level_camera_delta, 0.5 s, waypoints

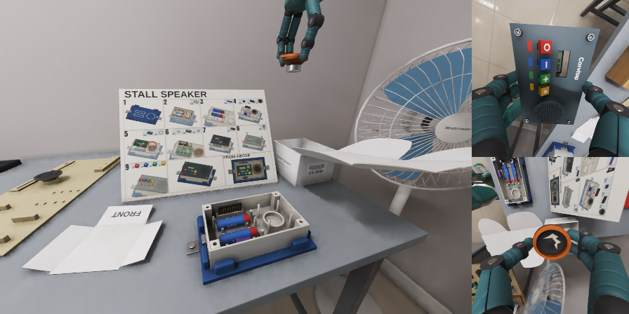R 135 -79 416, -1 100 -1, -22 1 97, 49, tips 0 -34 145, 12 33 146, -12 33 147. L -350 119 -129, 0 100 -1, -59 0 81, 97, tips 0 59 145, 12 -56 147, -12 -56 147. Base. Head -46 22. Camera 253, 0 37 93, 100 0 0

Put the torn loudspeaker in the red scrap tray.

R500500500500500500485t500517496i500487498m500486497 L500499500500500500485t500454494i500535497m500534497 B512490510
